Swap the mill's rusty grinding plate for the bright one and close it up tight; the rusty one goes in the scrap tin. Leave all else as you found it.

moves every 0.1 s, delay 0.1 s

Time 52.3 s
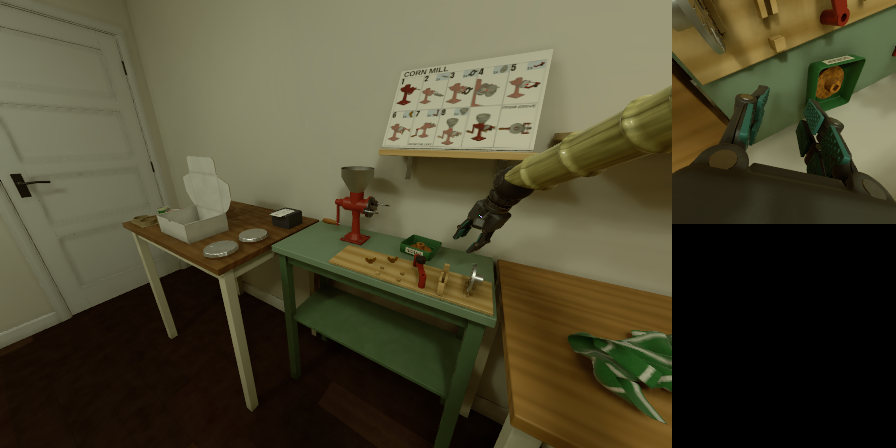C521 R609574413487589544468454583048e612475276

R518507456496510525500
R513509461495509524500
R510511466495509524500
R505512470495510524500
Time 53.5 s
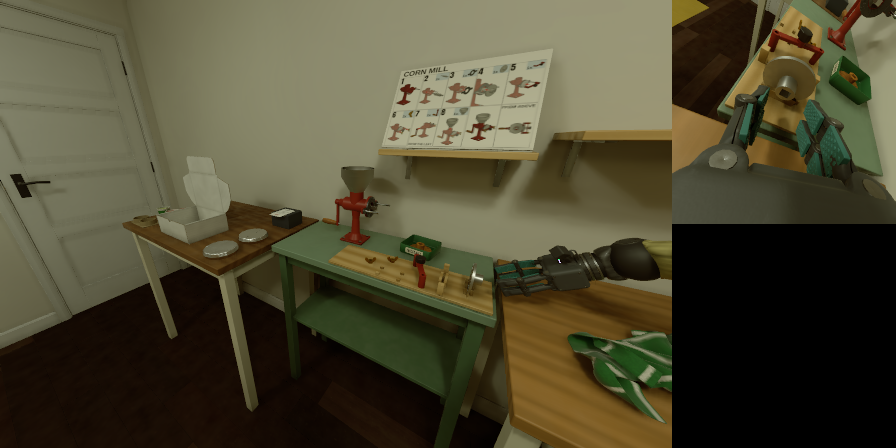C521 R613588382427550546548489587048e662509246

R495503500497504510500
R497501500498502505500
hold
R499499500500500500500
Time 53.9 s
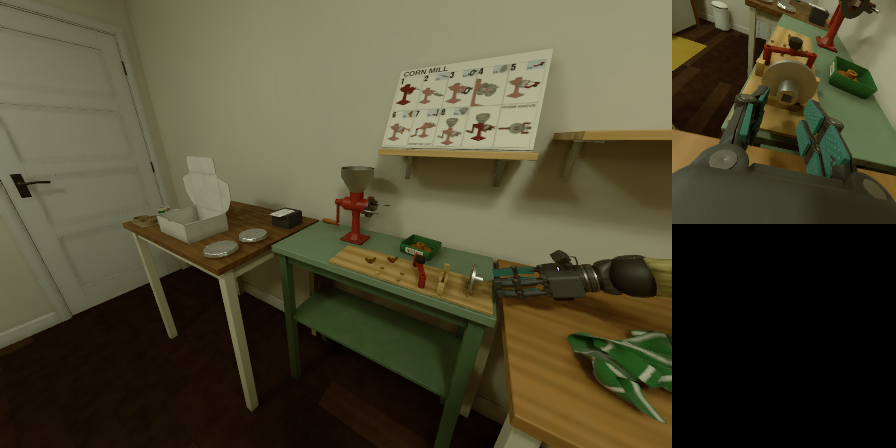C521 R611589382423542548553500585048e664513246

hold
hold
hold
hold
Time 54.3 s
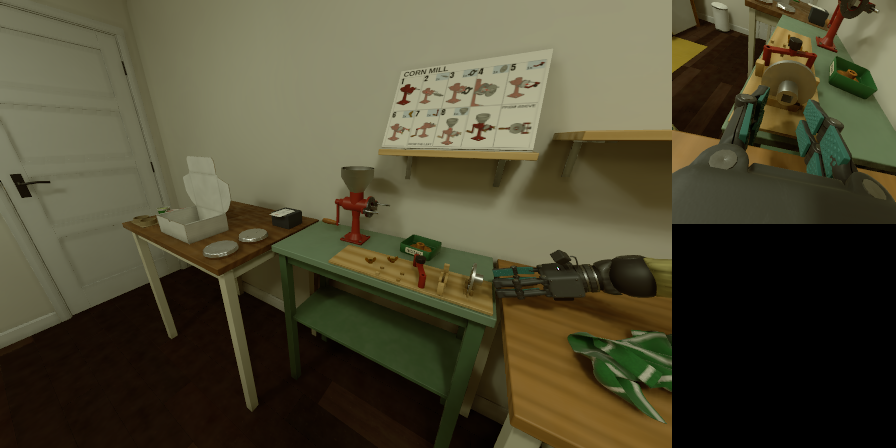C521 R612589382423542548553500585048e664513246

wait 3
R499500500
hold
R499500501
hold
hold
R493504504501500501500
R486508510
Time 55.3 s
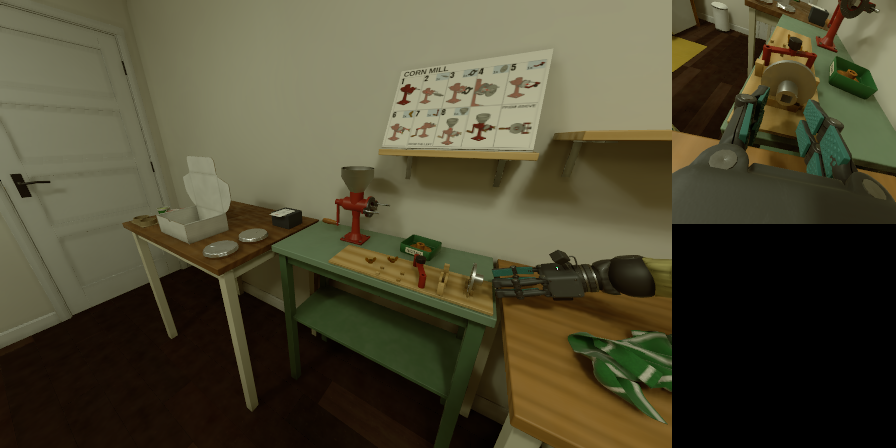C521 R611589382423542548553500585048e665514247

R484510512500499501500
R484508510
R489505506501500500500
R494502503501500500460
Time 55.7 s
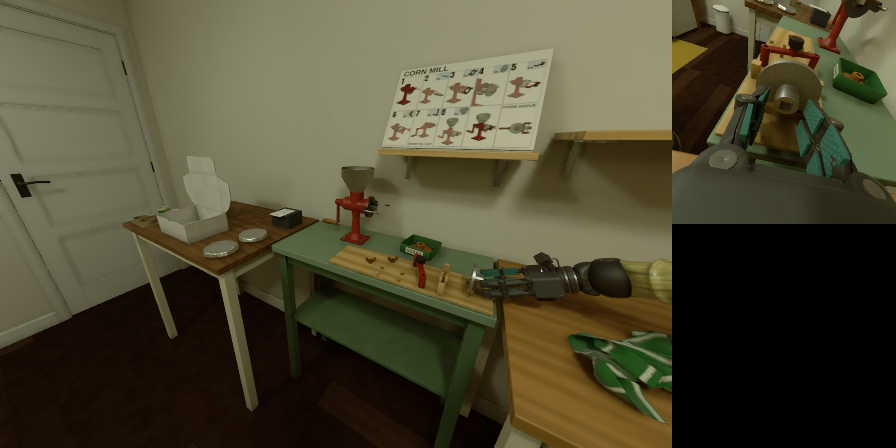C521 R605593387422541547552500585048e665517253

R498500501500500500460
R499500500500500500460
R499499500500500500468
hold
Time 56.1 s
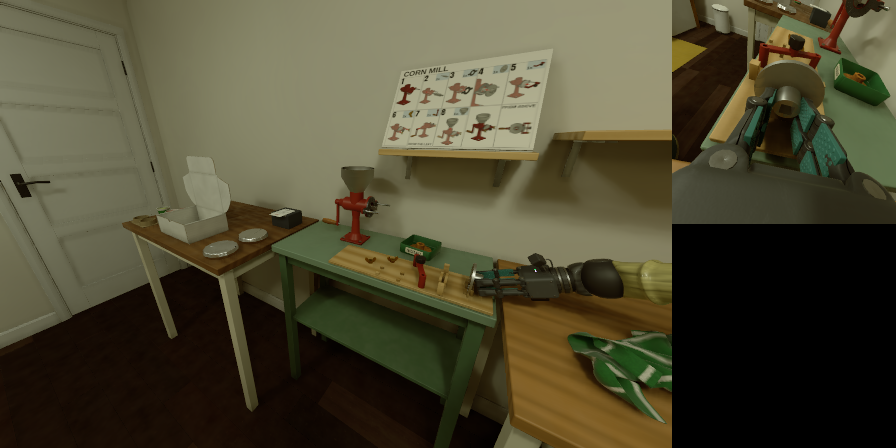C521 R604594387422541548552500585031e665517254

hold
R499494499
R499486499
R499475500
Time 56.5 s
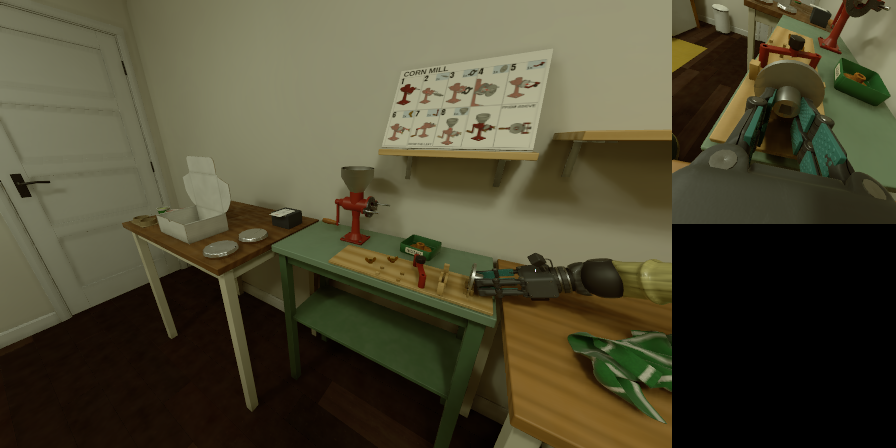C521 R604592387422541548552500585031e664515253

R499467501
R496462506e491485497
R492462514e489485505
R486467528
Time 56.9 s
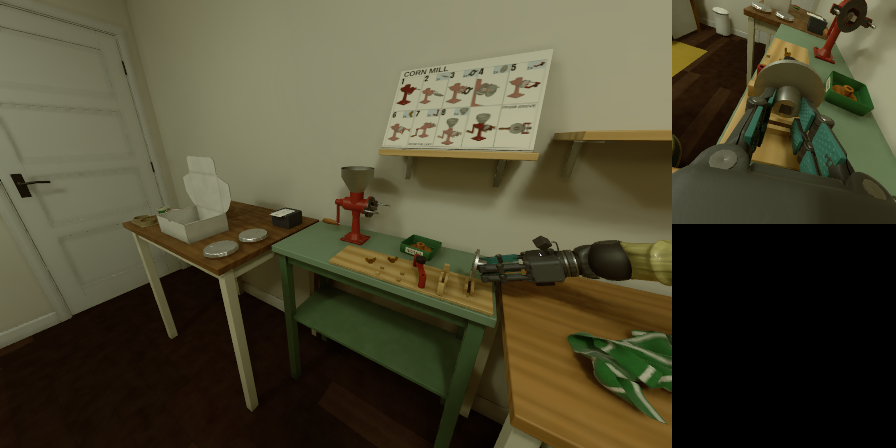C521 R603578389422541547552500585031e659507252

R479474539
R475482547
R473487550
R472492552501501500500
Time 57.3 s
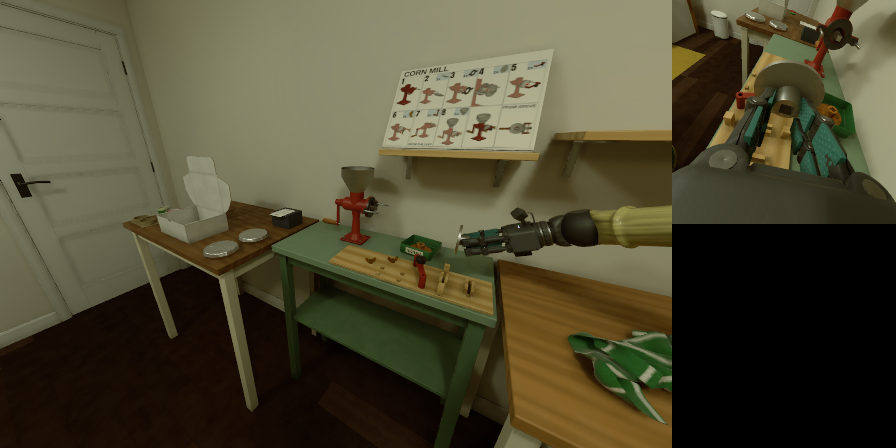C521 R594568407422542547552500586031e649502270

R471494552
R470496551
R470497552
R470499552
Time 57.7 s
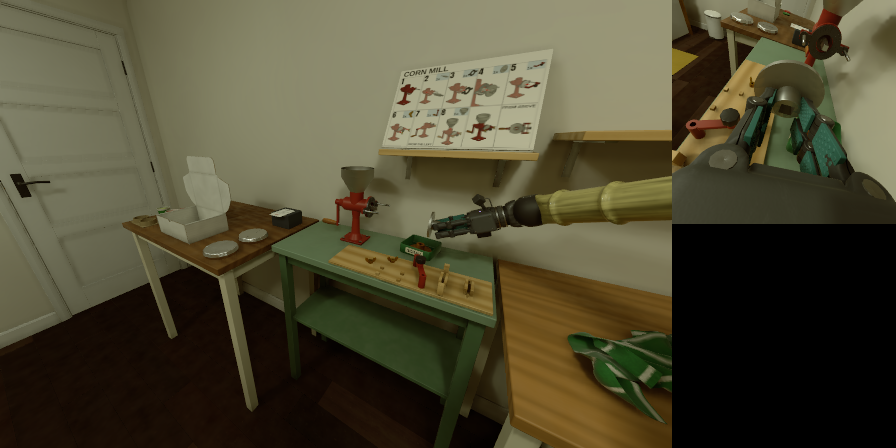C521 R581566430422542547552500586031e637502292

R469500551501500500500
R468500550
R466500549501501500500
R466500543
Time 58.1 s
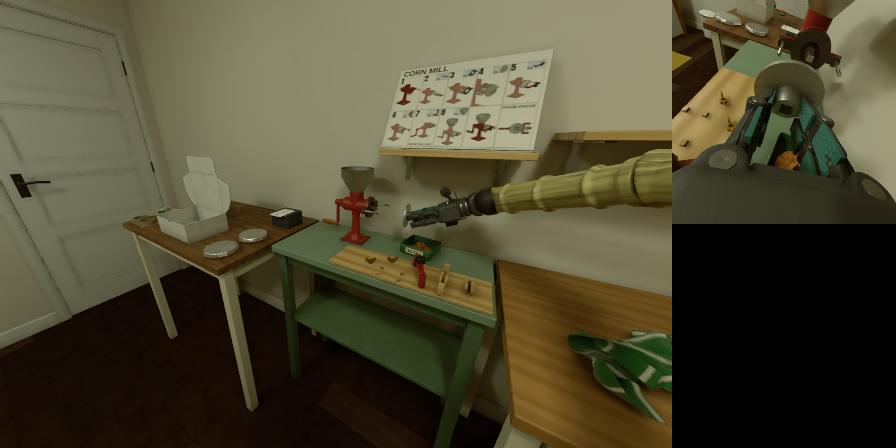C521 R566566452422542546551499586031e621507313

R468500536501501500500
R473499526
R478500517
R486499509
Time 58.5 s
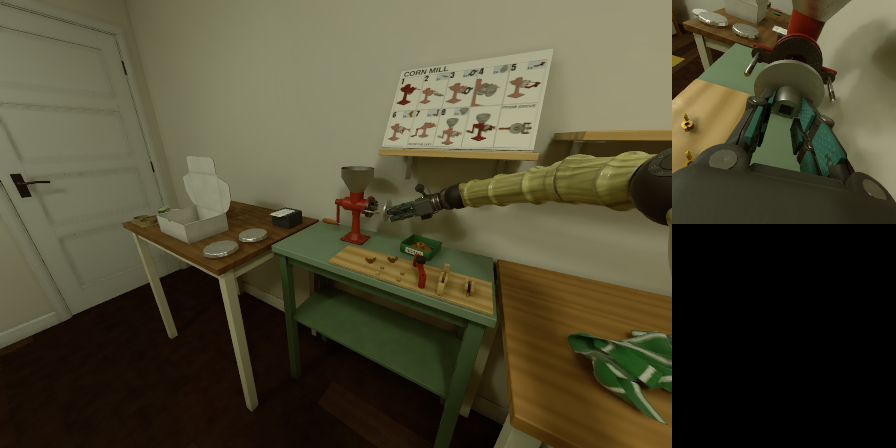C521 R553566466423543547551499586031e610511324

R492498505
R496498502
hold
R500499500
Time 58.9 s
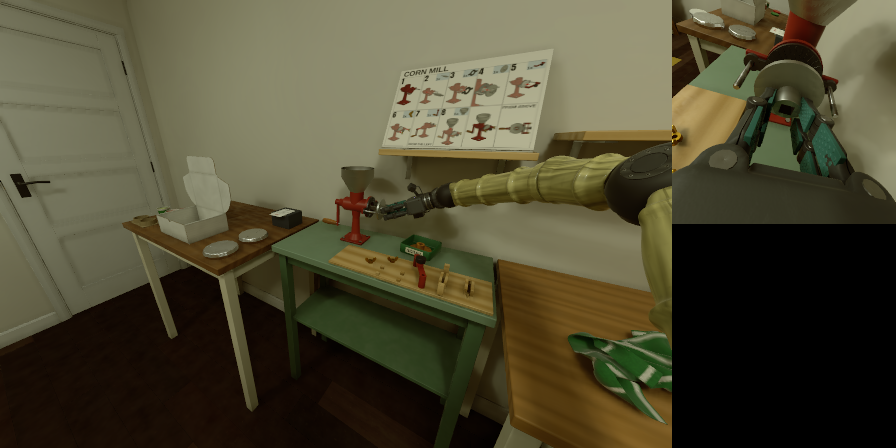C521 R549566468423542547552499586031e608511325

hold
hold
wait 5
R498498500
R496497502500501499500
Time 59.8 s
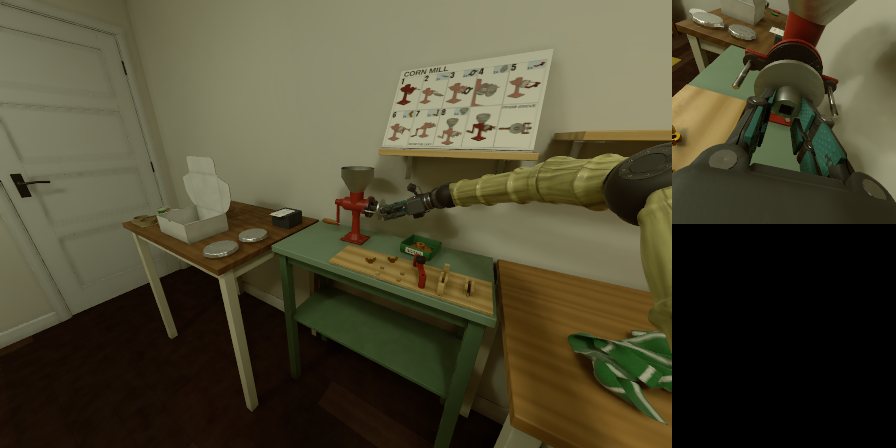C521 R550566468423542547552499586031e608511325

R495497503
R494498503
R495499503
R496499503500500501500
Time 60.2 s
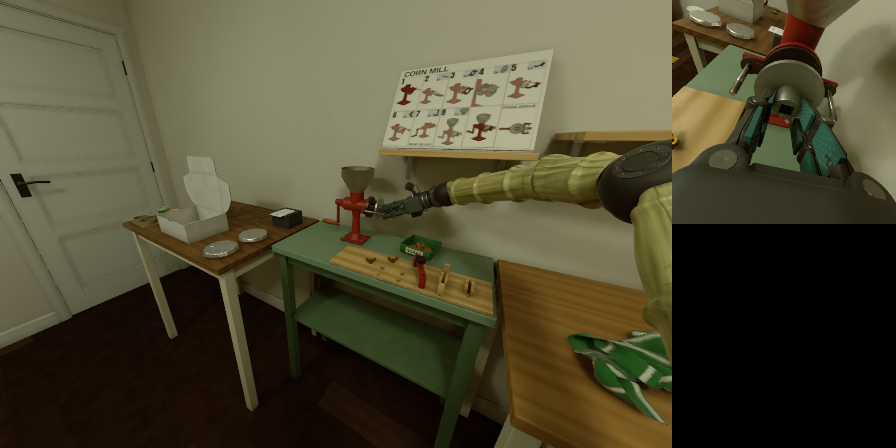C521 R548566470424543548553498585031e605511326

R495498502
R495499502
R495499502
R495499502
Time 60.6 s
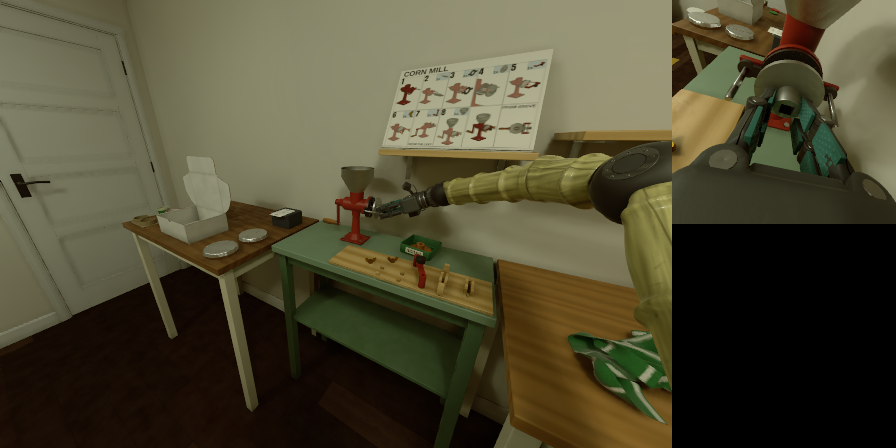C521 R546566471423543548552499585031e604512328

R495499502
R495499502
R495499503
R495499503
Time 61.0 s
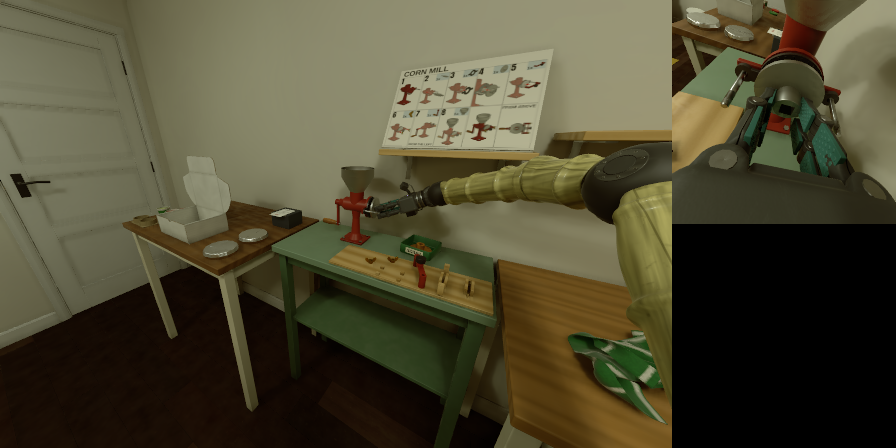C521 R543566472423543548552499585031e602512329

R495499502
R495499502
R496498502
hold
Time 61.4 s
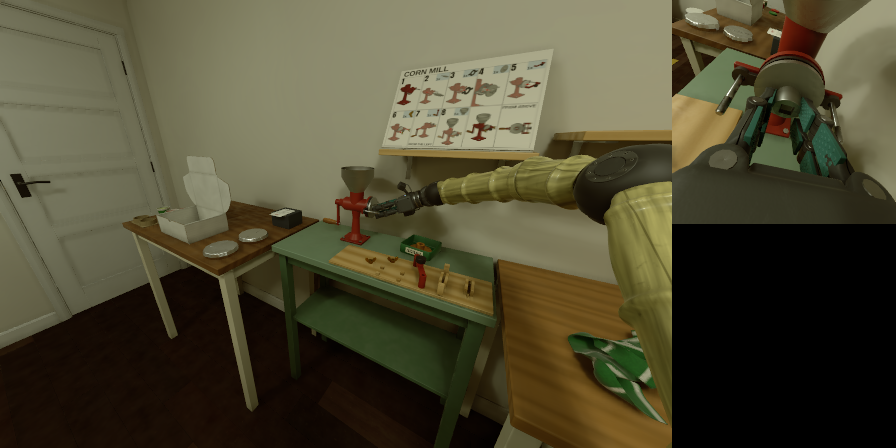C521 R542566473423543548552499585031e601513330

hold
R499499500
R500500499500500500517
hold
hold
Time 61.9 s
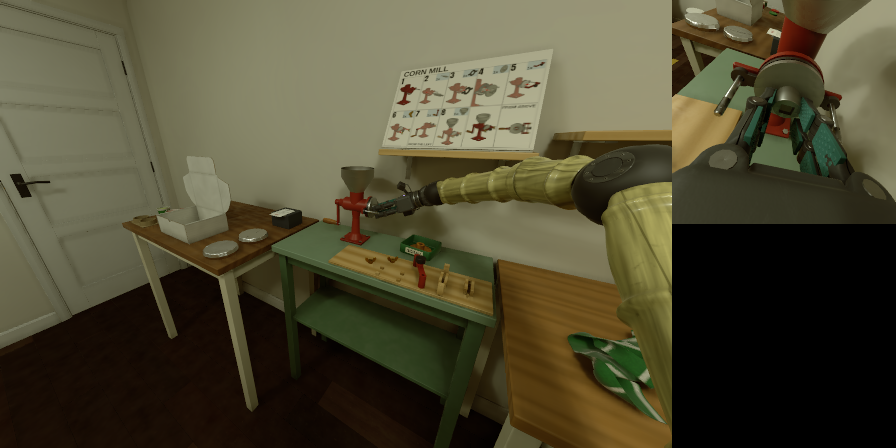C521 R542566473423543548552499585038e601513330

hold
R501500499
R505500496
R510499493500500499500
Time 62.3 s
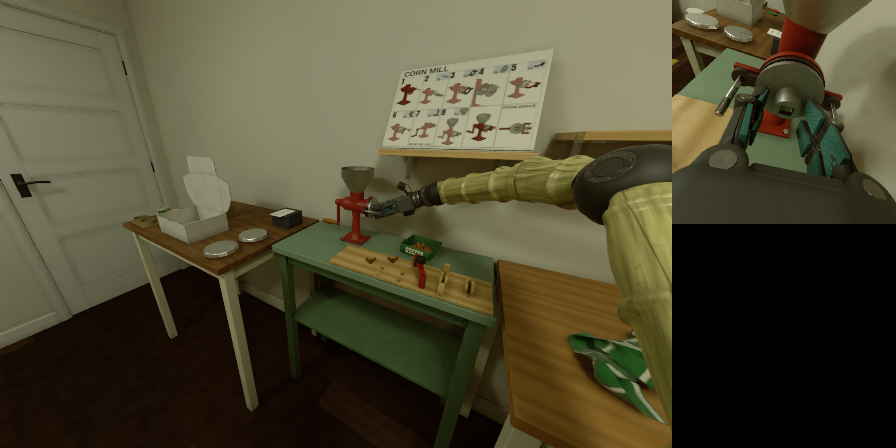C521 R542566473423543548552499585048e602512329

R518499487500500497500
R524501480499500495500
R524502472497499489500
R521505464495498482500
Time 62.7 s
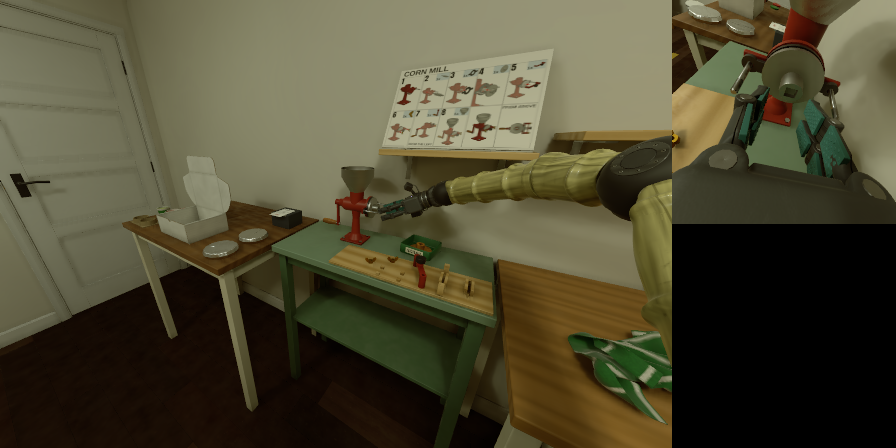C521 R551567466426548547552497585048e605505322

R514506455494498478500
R511508447493497476500
R510509441493497476500e465452463
R509510439492497477500e460455463
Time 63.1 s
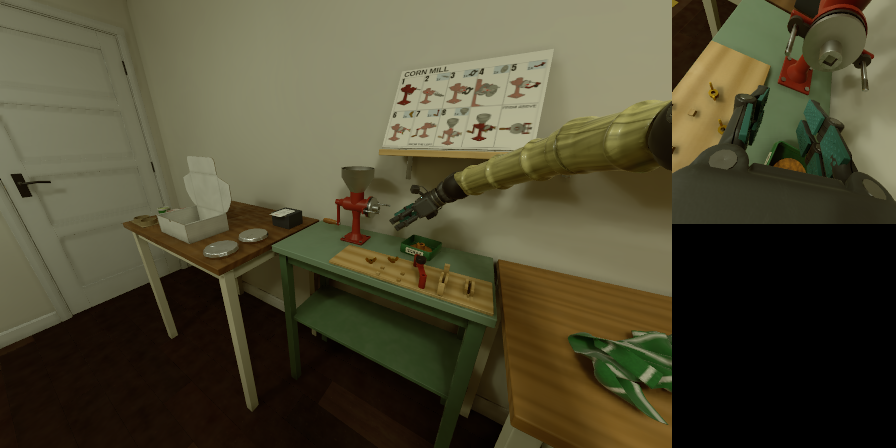C521 R558570445444572540547487587048e595485307

R509507439490497477500e452459466
R510505442488496477500e446465471
R512502450487494477500
R514500461485493478500
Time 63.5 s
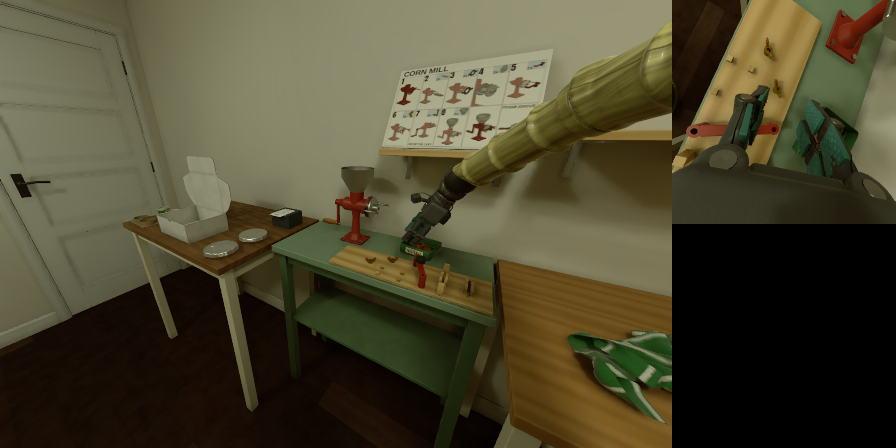C521 R564573420469591527538485591048e575470294

R513502475484492479500
R511506486484491481500
R506509494488492487500
R504508498492494492500
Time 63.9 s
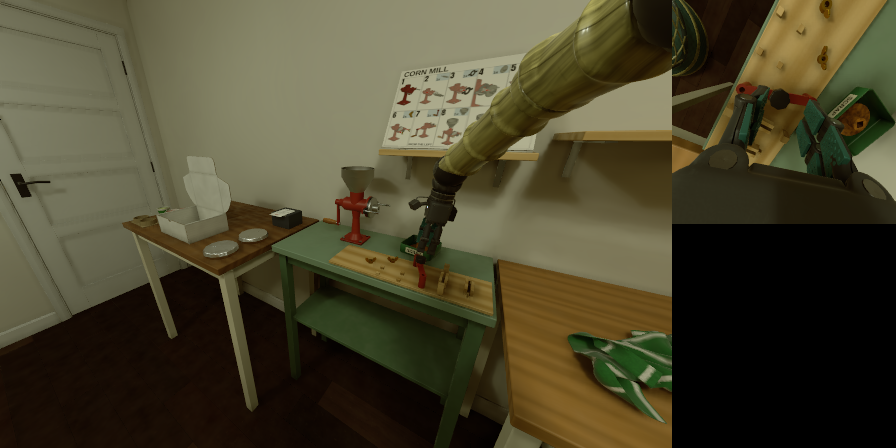C521 R569574410495600505523496597048e559471298

R502504499495497495500
hold
hold
hold
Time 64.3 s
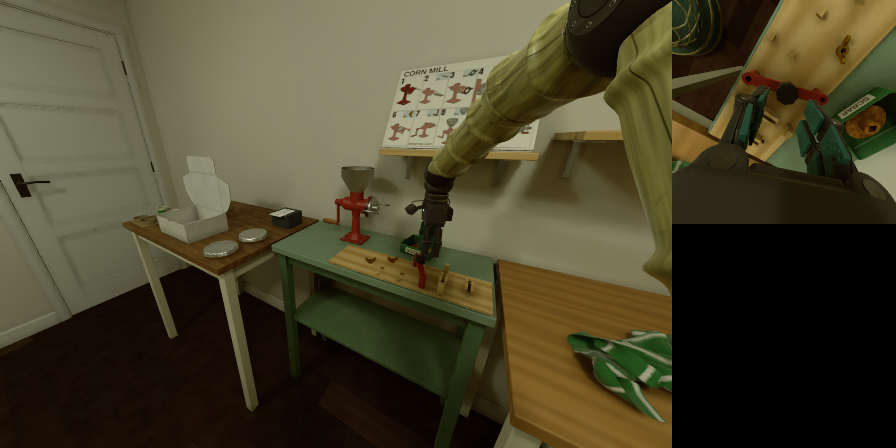C521 R570575410500600500520500598048e556472300

hold
hold
R499500499
hold
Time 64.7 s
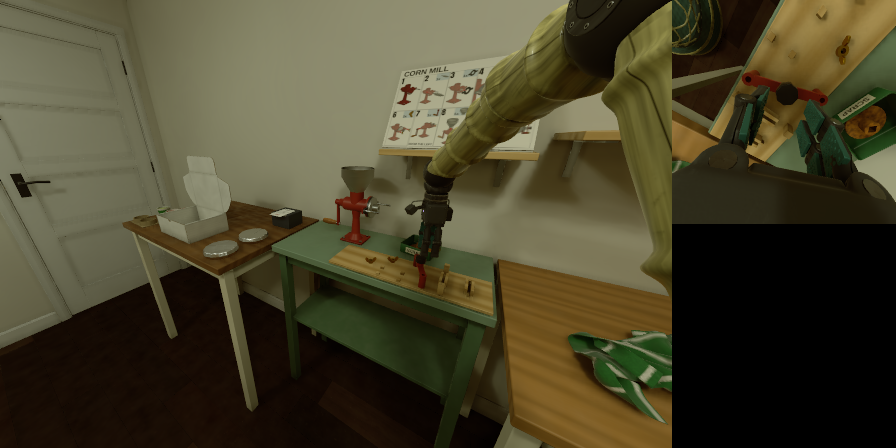C521 R570576410500600500520500598048e556472300

hold
hold
R495508501
R490516502501501500500
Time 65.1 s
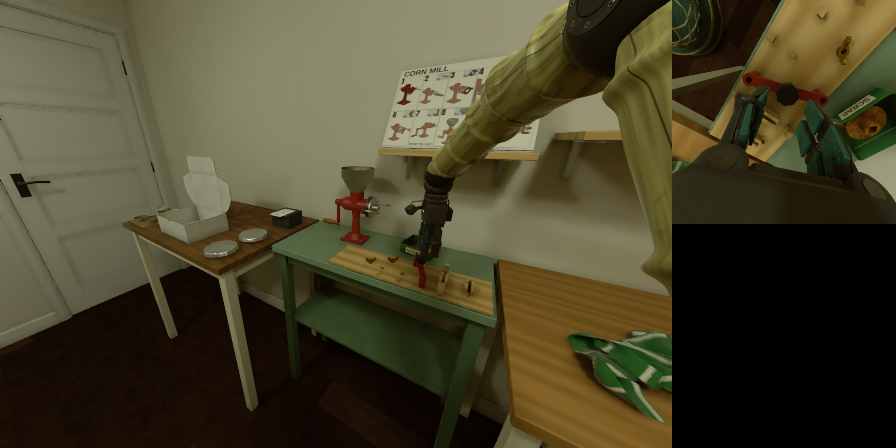C521 R569577410500600500520500598048e555472301

R490520502
R494517501
R498511500
R500505500500500501460
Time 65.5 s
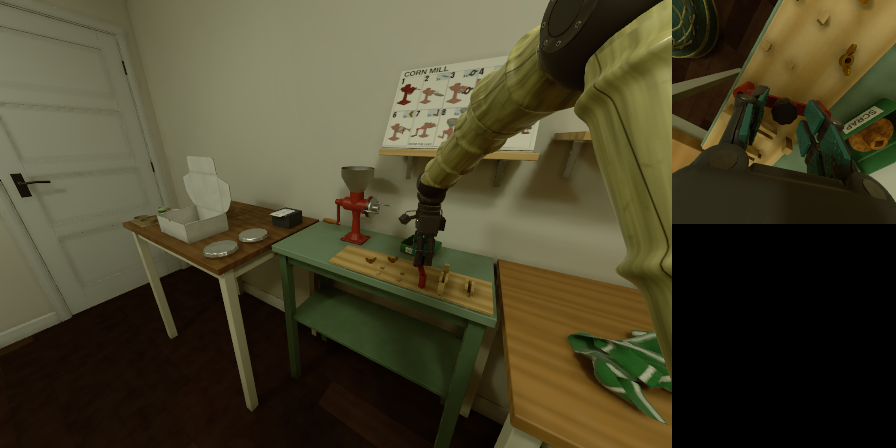C521 R566584410500600500520500598048e553474303

R500501500500500501460
R500500500500500500460
R500500500500500500470
hold
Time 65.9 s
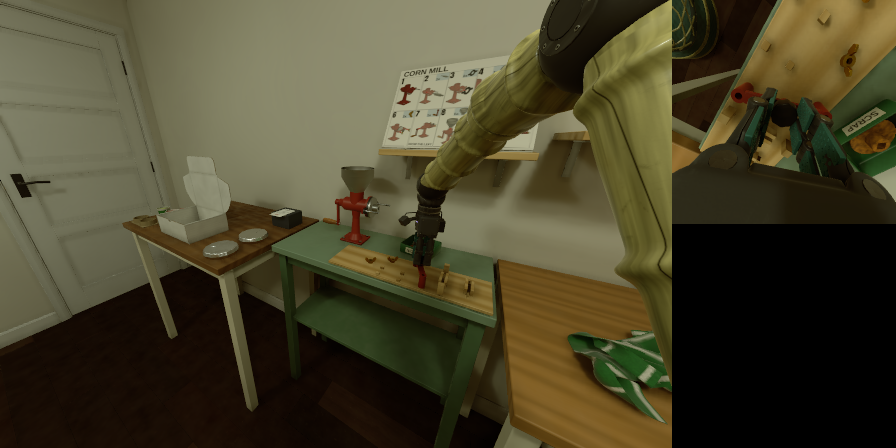C521 R566584410500600500520500598029e554474303

R500500499
hold
hold
hold
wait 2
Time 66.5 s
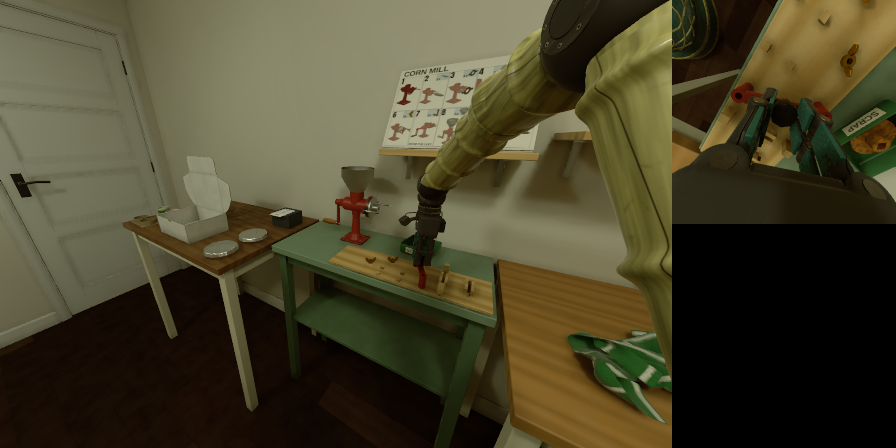C521 R566584410499600500520500598029e554474303

R500496500
R500490501501501501500
R500482502503505505500
R500479504505508509500
R502480508507511514500e534494487
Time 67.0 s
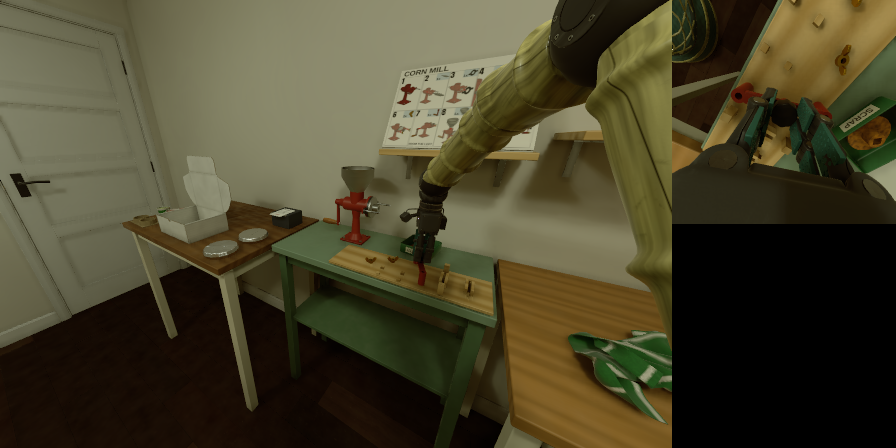C521 R566580411495600503525498597029e558472300

R503484514510514518500e544496487
R504489519512514520500e549500490
R504492523513513520500
R506493529514511521500
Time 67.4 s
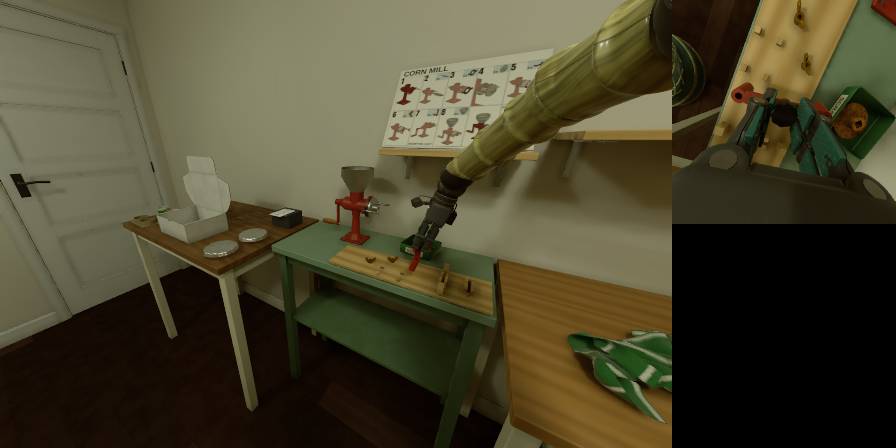C521 R567574418471593521545494589029e578472296

R507493533516509522500
R508493535516507522500
R506492536516504522500
R505490538516502523500
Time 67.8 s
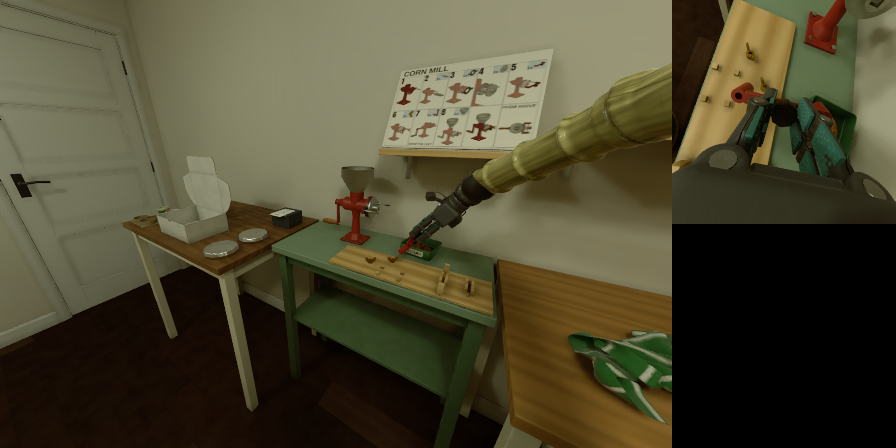C521 R570571433448573544558492581029e606483298

R504489537516500523500
R502488534516498524500
R499488530515496524500
R497489527514495525500
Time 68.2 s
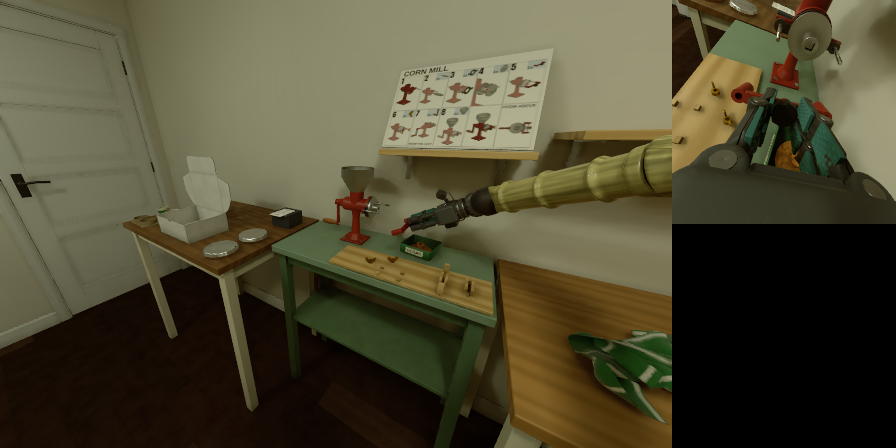C521 R570567448427540556559495581029e632509305

R494491523513495524500
R490494518511496520500e516551521
R487495514508496515500e505538520
R487497510504498509500e500524515
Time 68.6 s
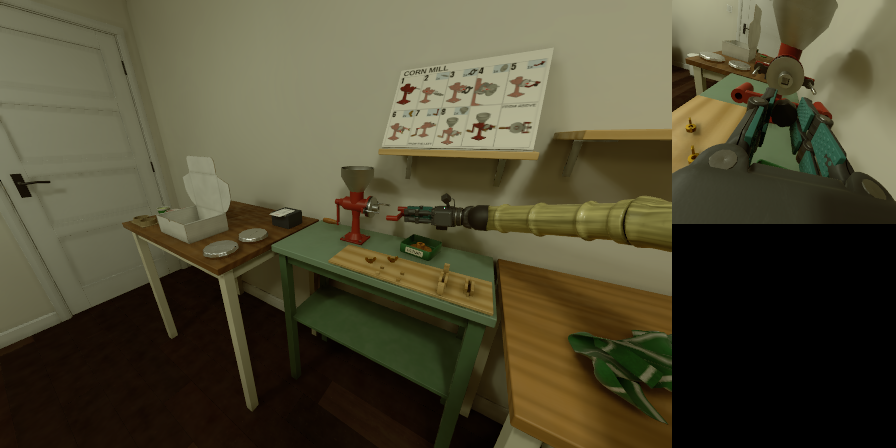C521 R566564458416506554554499584029e640531314

R492499506502499504500e498511508
R495498501
R497499500
hold
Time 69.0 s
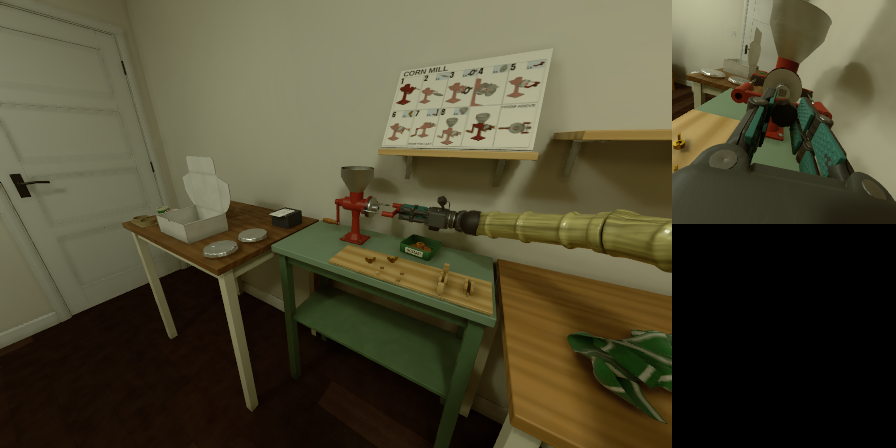C521 R563564460415500552552500585029e639534316

hold
hold
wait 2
R498499500500500501500
R496500501499500502500
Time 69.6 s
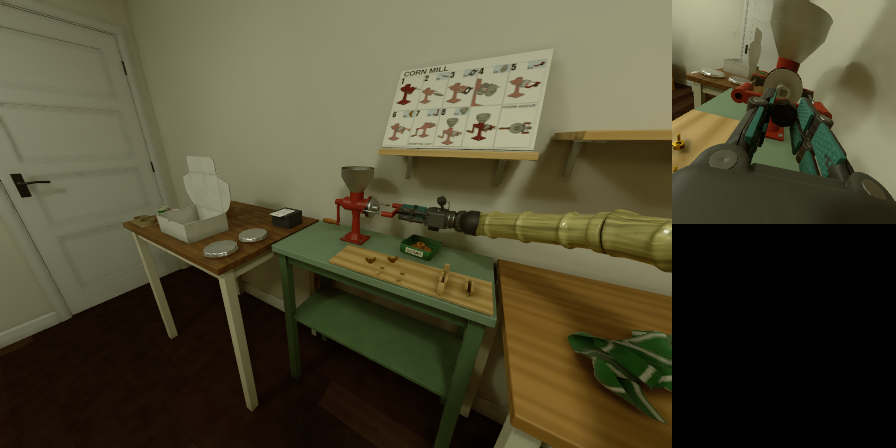C521 R563564460415500552552500585029e639534316

R495501502
R495500503499500501500
R495499502
R494499502
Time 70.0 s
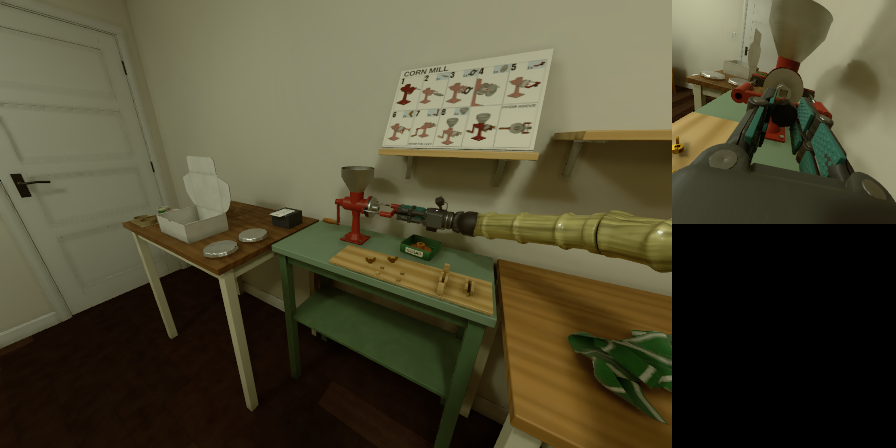C521 R562564461415499552552503585029e638534318

R494499502
R495499503
R495499503
R494499503
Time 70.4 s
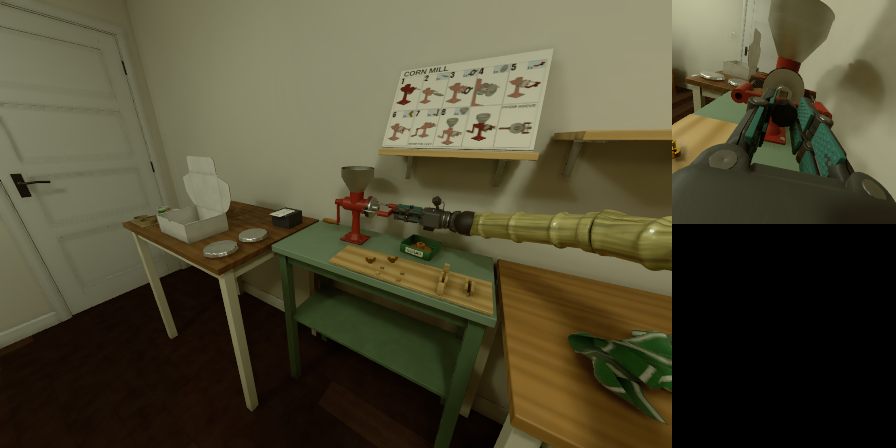C521 R559564462415499552552503585029e636535319

R494499502
R495499502
R495499503
R494499503
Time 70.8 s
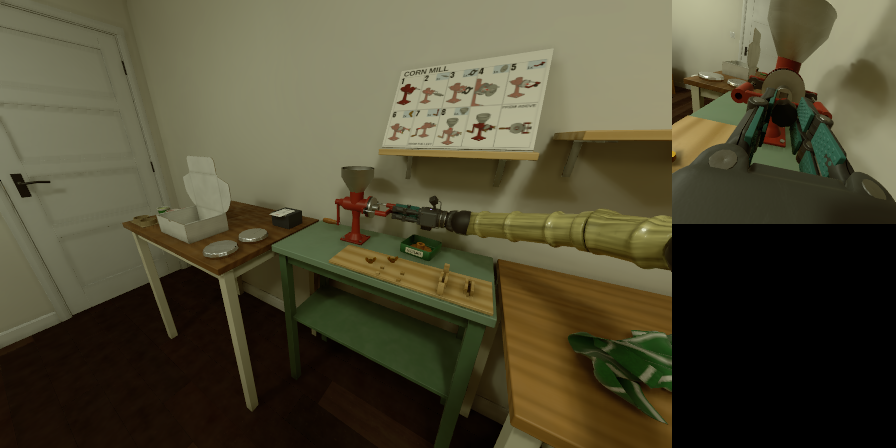C521 R557564464415499552552503585029e635535321

R494499502
R495499502
R495499503
R495499503
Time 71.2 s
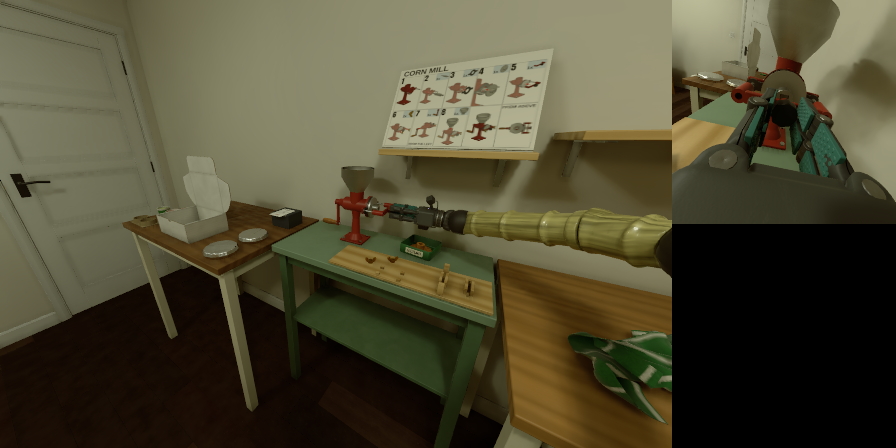C521 R555564465415500552552502585029e633535322

R495499502
R495499502
R494499503
R494499503
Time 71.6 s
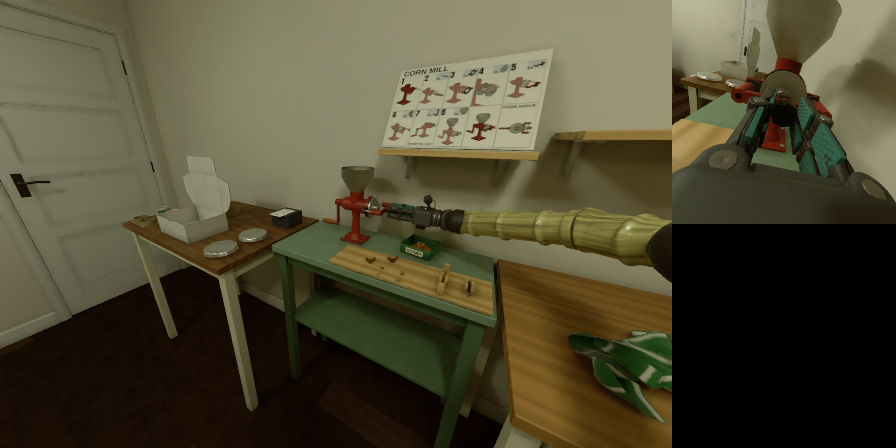C521 R553564466415500552552503585029e632535323

R494499502
R495499502
R495498503
R494498503
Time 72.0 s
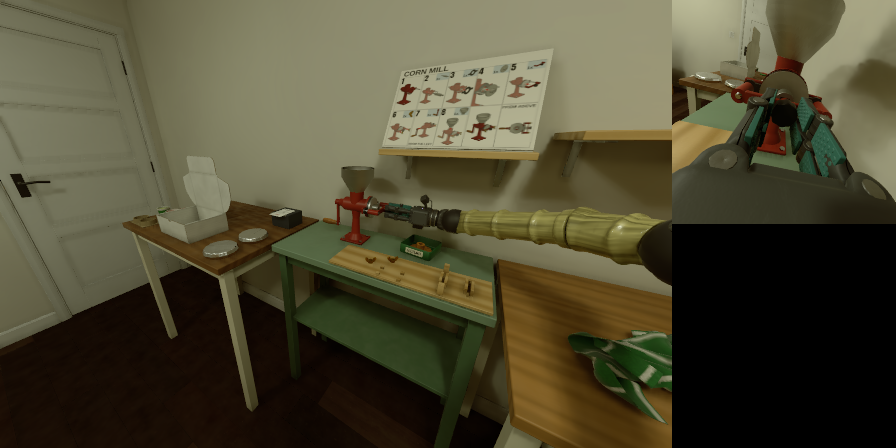C521 R551564467415500552552503585029e630535325

R494498503
R495499502
R495499502
R495499502
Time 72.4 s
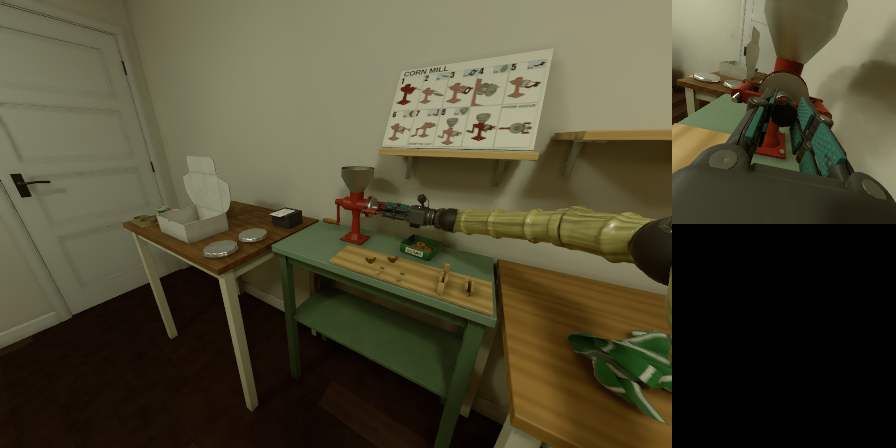C521 R549564469415500552552503585029e629535326

R496499502
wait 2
R498500500
R499500499500500500520
hold
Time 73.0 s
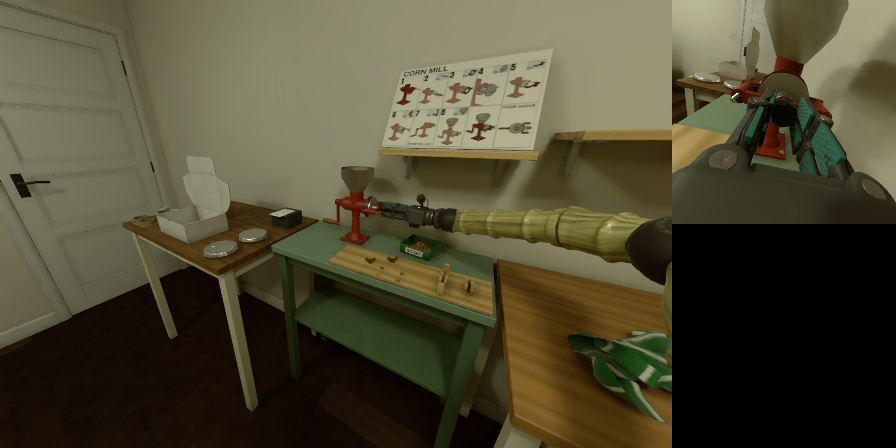C521 R549564469415499552552503585029e629536326

hold
hold
R501500499
R505500497
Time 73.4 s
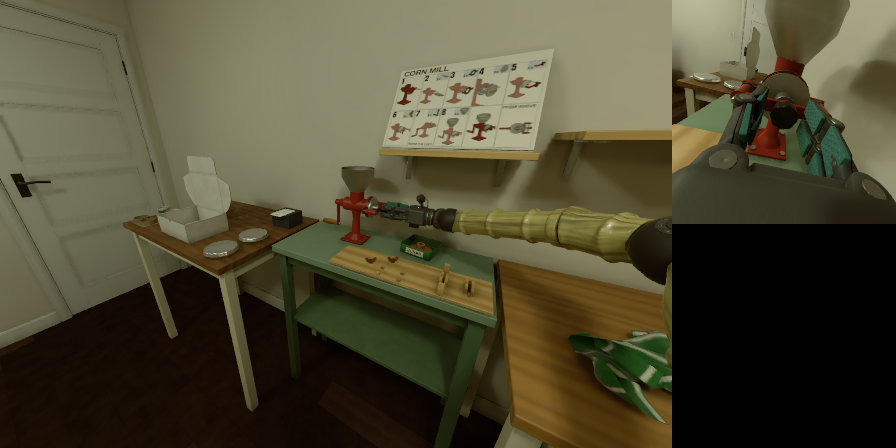C521 R549564469415499552552503585050e629536326

R509500493500500499500
R515500488499498496500
R518500483498495492500
R514503479496492486500
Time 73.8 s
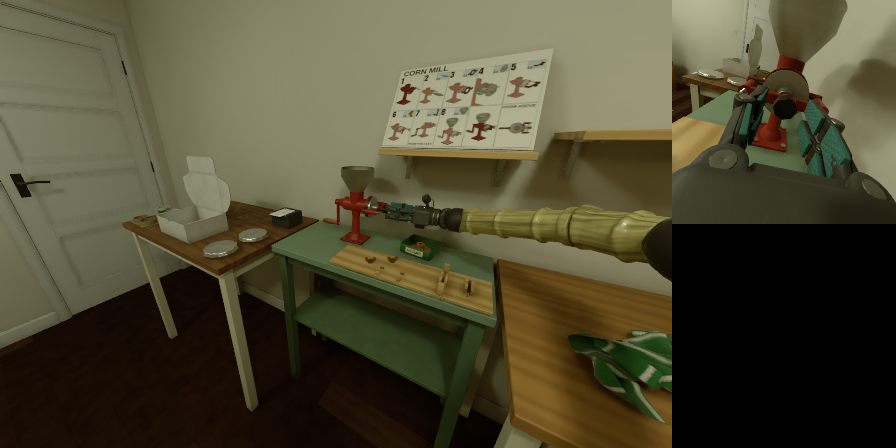C521 R555565464413505549549501587050e631532322

R509506475495490481500
R504508471495489478500
R500510469495489477474
R498513468494489476500
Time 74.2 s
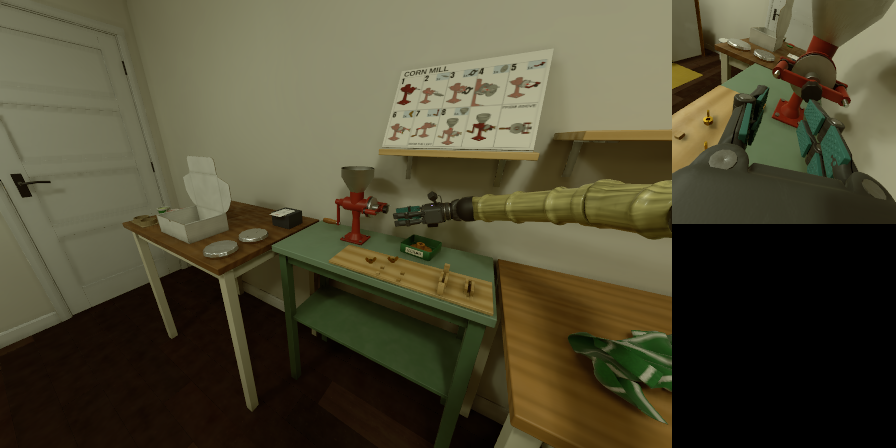C521 R558568452413534535535494594049e625516317

R495514469495490475500
R494514472495491475500
R494514474495491474500
R494515479495491474500
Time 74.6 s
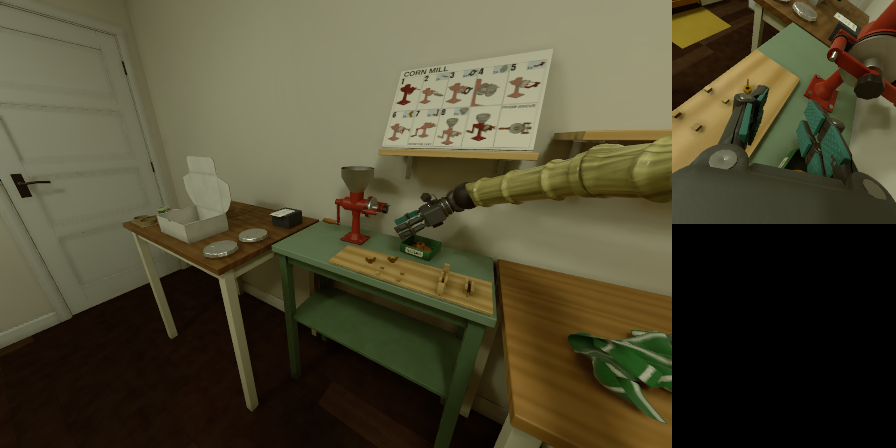C521 R557574439427566520519491598040e611500314

R493515484496492474500
R494515488496493474500
R494515491496494474500
R495516494496494474500
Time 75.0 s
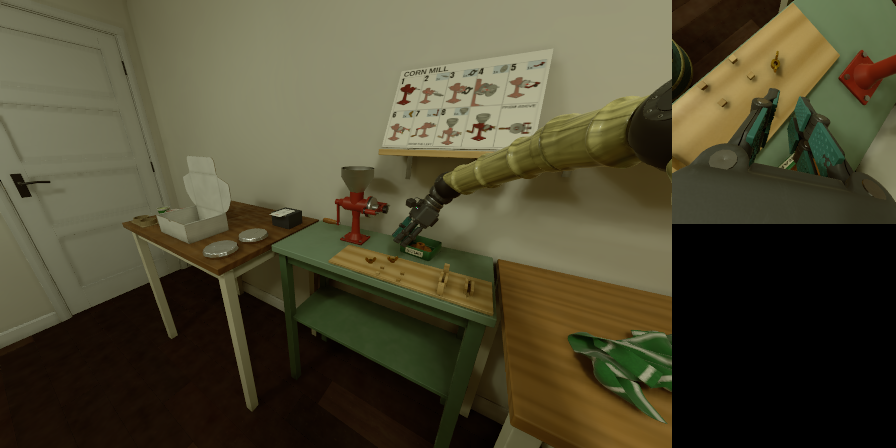C521 R555581434455589510505491600024e589489315

R496516495495495474500
R497515497495495475500
R498514498496495477500
R499512500497497482500
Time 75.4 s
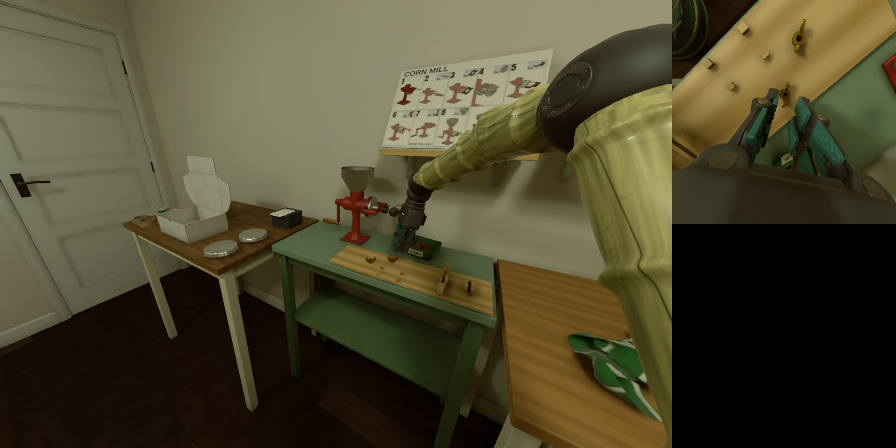C521 R555587432489599502495498600024e564487319

R499508500498498488500
R499504500499499493500
hold
hold
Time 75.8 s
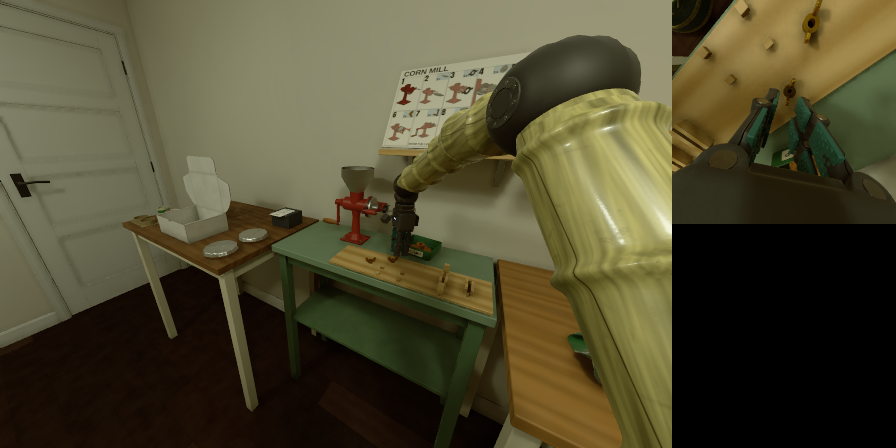C521 R554589432500600500494500600023e555488320

R500500499
hold
hold
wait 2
R492505501500499500500
